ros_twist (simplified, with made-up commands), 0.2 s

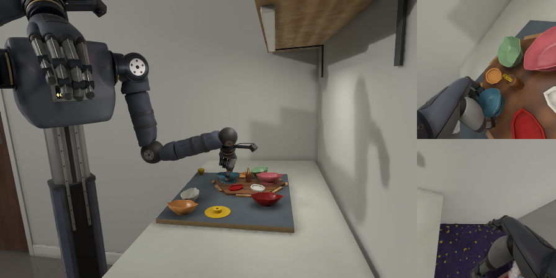R 579 -98 1257, 0 -1 -100, 100 -1 0, 96, tips 15 -12 123, 21 106 124, 4 106 125, -13 107 122, -28 104 102. L 262 540 871, -17 -12 -98, 59 -81 0, 32, tips 15 -14 124, 15 -77 125, 6 -45 63, -10 -43 56, -22 -42 51. Base. Camera 1072 -217 1250, -76 62 -19, 64 77 -6

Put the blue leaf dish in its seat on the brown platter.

right_twist: {linear: {x: 0.000, y: 0.000, z: 0.000}, angular: {x: 0.00, y: 0.00, z: 0.00}}
right_gripper: {position: 0.096}
right_thumb: {thumb_x: 0.000, thumb_y: 0.000, thumb_z: 0.000}
right_index: {index_x: 0.000, index_y: 0.000, index_z: 0.000}
right_middle: {middle_x: 0.000, middle_y: 0.000, middle_z: 0.000}
right_ring: {ring_x: 0.000, ring_y: 0.000, ring_z: 0.000}
right_little: {little_x: 0.000, little_y: 0.000, little_z: 0.000}
left_twist: {linear: {x: 0.000, y: 0.000, z: 0.000}, angular: {x: 0.00, y: 0.00, z: 0.02}}
left_gripper: {position: 0.017}
left_thumb: {thumb_x: 0.000, thumb_y: 0.029, thumb_z: 0.003}
left_index: {index_x: -0.005, index_y: -0.030, index_z: 0.003}
left_middle: {middle_x: 0.000, middle_y: 0.000, middle_z: 0.000}
left_ring: {ring_x: 0.000, ring_y: 0.000, ring_z: 0.000}
left_little: {little_x: 0.000, little_y: 0.000, little_z: 0.000}
cmd_vel: {linear: {x: 0.000, y: 0.000}, angular: {z: 0.00}}
